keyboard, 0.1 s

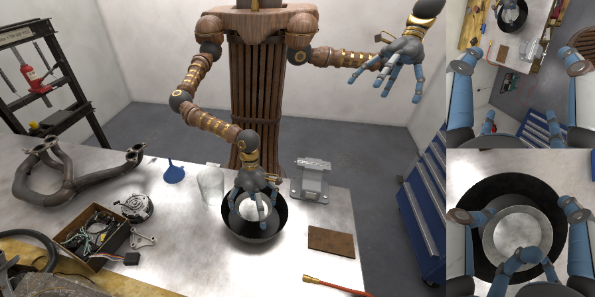R 72 766 547, 6 96 -28, -98 0 -20, 135, tips 0 -78 179, 109 0 179, 0 77 180, 26 0 113. L 560 408 784, -39 86 -33, -68 -3 73, 195, tips 0 110 179, 110 0 179, 0 -110 179, -110 0 179. Camera 856, -4 64 77, 100 7 0

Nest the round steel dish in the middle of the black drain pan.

R> f14 s1 x15
